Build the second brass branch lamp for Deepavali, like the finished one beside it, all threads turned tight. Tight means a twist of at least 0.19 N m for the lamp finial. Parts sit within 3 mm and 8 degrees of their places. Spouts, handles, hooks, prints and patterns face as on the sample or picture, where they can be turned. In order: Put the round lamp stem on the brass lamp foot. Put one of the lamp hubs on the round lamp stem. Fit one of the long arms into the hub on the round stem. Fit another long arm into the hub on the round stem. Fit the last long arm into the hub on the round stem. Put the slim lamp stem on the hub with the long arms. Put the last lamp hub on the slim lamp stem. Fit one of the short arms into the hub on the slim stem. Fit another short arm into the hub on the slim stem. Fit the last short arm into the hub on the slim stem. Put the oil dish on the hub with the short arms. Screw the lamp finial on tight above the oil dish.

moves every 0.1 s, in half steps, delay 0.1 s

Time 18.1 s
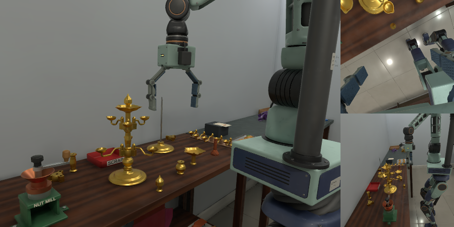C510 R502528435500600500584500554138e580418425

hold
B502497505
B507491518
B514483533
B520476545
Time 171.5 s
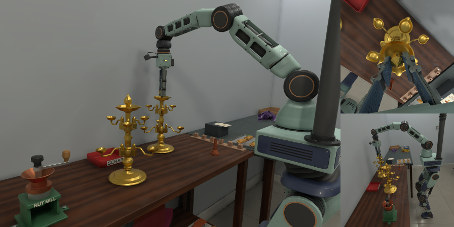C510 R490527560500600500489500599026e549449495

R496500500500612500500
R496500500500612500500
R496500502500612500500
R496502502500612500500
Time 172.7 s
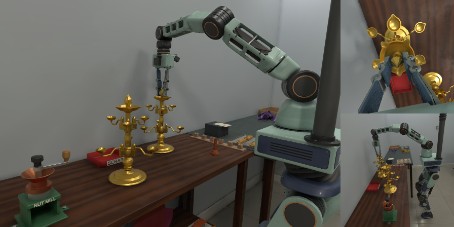C510 R489527560499600500567500426026e540456488

R498502501499614498500
R498502501497614499500
R498502501497614499500e487520495
R498502501500610500500
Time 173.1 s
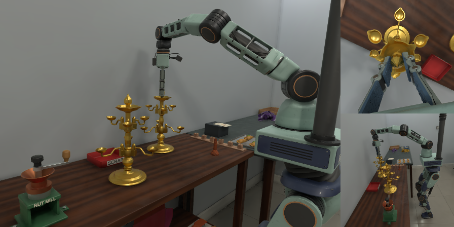C510 R489527560500600500489500401026e537459486

R497502499500606500500
R497502499500566500500
hold
hold
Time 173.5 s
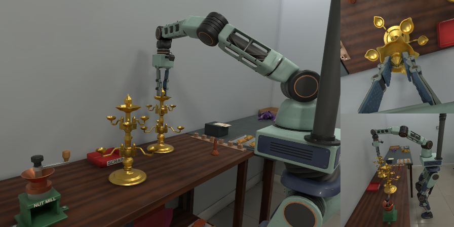C510 R489527560500600500428500430026e535462485

R497502499500500500500
hold
R497502499500498500510
hold
hold
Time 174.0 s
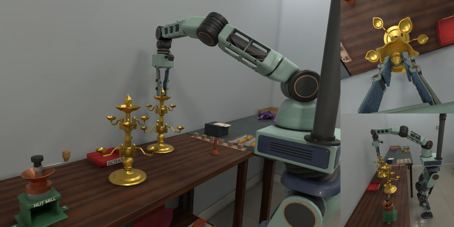C510 R489527560500600500427500432026e535462485

hold
R503500501500492500500
R502500499500454500500e501498502
R500500500500412500500
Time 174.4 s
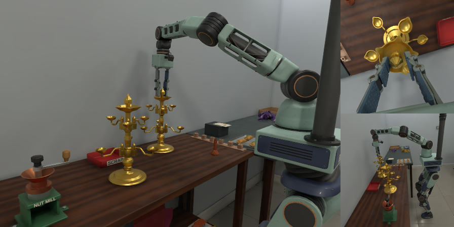C510 R489528560499600500429500430037e535462485

R500500500500392500500
R501500502500388500500
R500498500501388502500
R500500500501388502500e510488502
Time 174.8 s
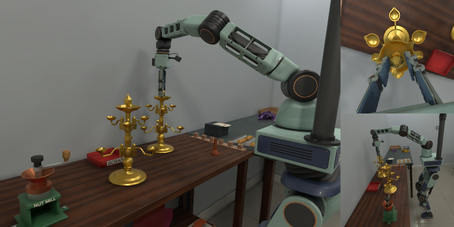C510 R489528560500600500484500401037e537460486

R500498500503388501500
R500500500503388501500
R500500500500390500500
R500500500500388500500
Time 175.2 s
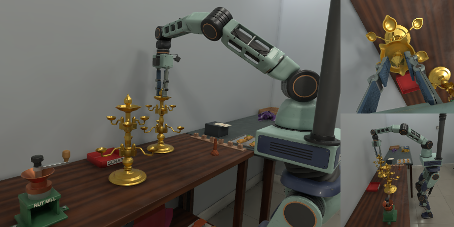C510 R489528560500600500563500422037e540456487

R500500500500388500500
R500498500501390502500e512490508
R501500502501388502500
R500500500502388499500
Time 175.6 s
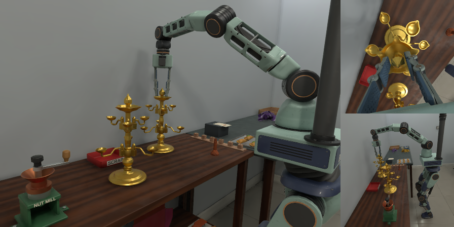C510 R489527560500600500600500505037e543454490

R500498500502388499500
R499500498500390500500
R500500500500390500500
R500500500501390502500e512492508
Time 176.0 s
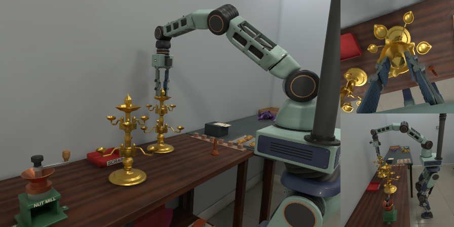C510 R489528560500600500563500578037e546451493

R500500500501388502500
R500500500500390500500
R501498502502386499500
R500500500500386500500
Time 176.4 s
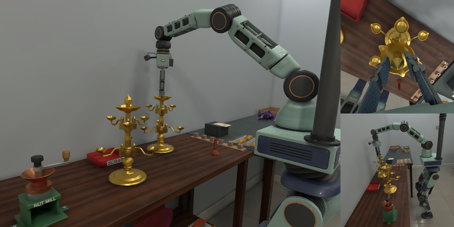C510 R489528560500600500496500600037e549450495

R500500500500390500500
R501500502501388502500e510492509
R500500500501388502500
R499500498502388499500
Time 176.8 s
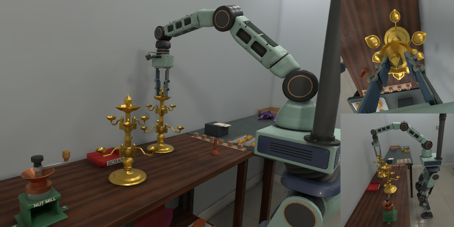C510 R489528560500600500417500556037e552449498

R500500500502388499500
R500498500500394500500
R502500499500434500500
R500500500500476500500
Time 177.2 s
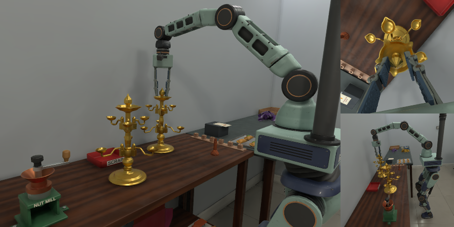C510 R489527560500600500403500477037e554448501

hold
R500500500500500500487
hold
hold
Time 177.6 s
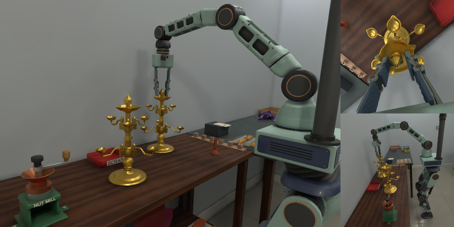C510 R489527560500600500406500467036e555448502

hold
R497500499499508503500
R497500499499548503500
R497502499500590500500
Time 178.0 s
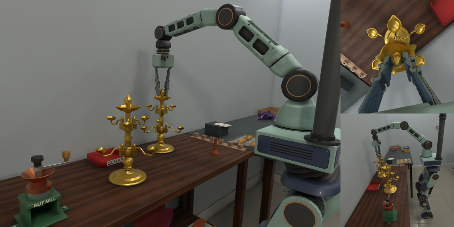C510 R489527560500600500405500469026e555447502

R497502499500608500500
R497502499500612500500e481506482
R497502499498612501500
R497502499498614501500
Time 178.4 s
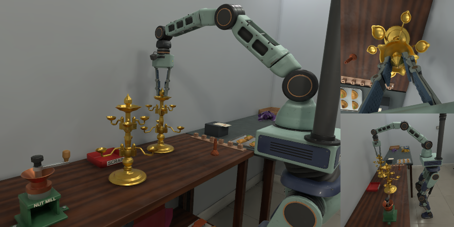C510 R489527560500600500405500530026e553448499

R497502499497612499500
R496502500499612498500
R496502500499614498500e480512483
R496502500500614500500
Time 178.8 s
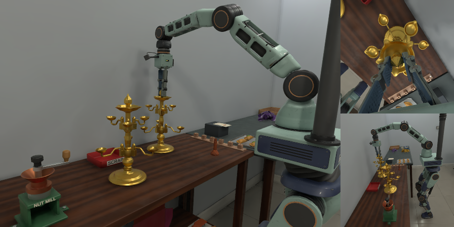C510 R490527560500600500459500591026e550449496

R496502500500614500500
R496502500498612501500
R496502500498612501500
R496502500500612500500e482512484
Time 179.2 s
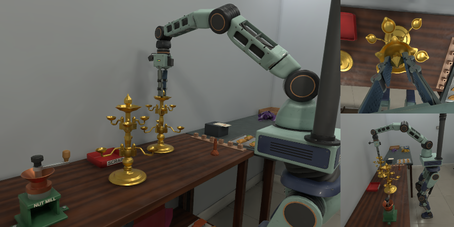C510 R490527560500600500550500587026e547451493

R496502502500612500500
R496502502500612500500
R496502502500614500500
R496502502500616500500
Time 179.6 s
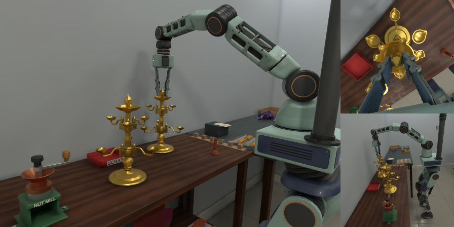C510 R490527560500600500597500522026e544453491

R496502502500614500500e481516486
R496502502500614500500
R498502501499614498500
R498502501499614498500
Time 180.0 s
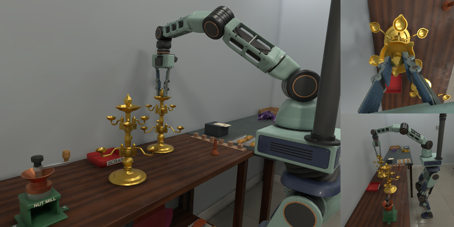C510 R489527560500600500582500442026e540456488

R498502501500612500505
R498502501500614500500e484518487
R498502501500612500500
R500502500499614498500
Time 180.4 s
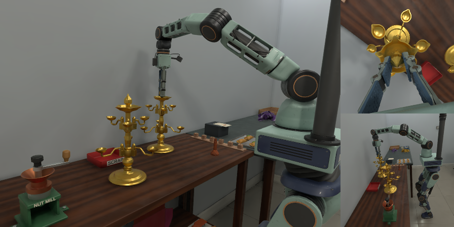C510 R489527560500600500512500401027e537459486

R500502500500614500500
R499502498500606500500
R499502498498568501500e489514496
hold
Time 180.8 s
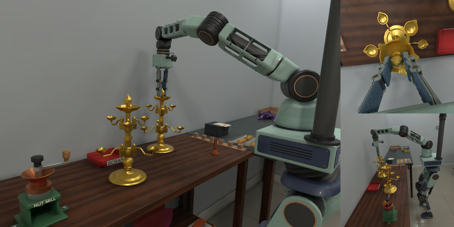C510 R489528560500600501436501423027e535462485

hold
hold
R499502498500500500510
hold
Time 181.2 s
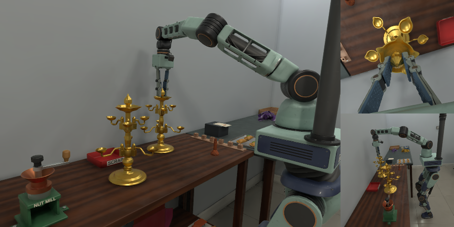C510 R489528560499600500428500431026e534463484

hold
hold
R500500500500478500500
R500500500500438500500
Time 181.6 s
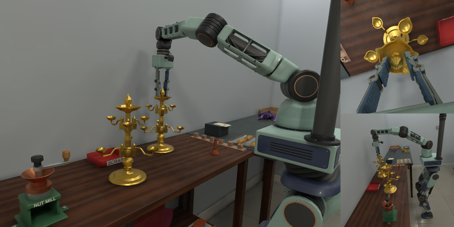C510 R489528560499600500429500430036e534463484

R500498500502410499500
R501498502502402499500
R500500500500400500500
R500500500501400502500e509488505
